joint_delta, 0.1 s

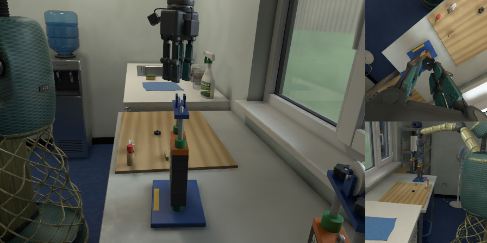R joints 141 19 20 69 -28 -79 39, 877 -303 365, -2 0 -100, 46 89 -1, 28. Torso joints 619. Base. Camera 1065 -971 494, -23 91 -35, 97 26 4

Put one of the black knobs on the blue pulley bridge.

R458509505416485466426489 T501 B500500500
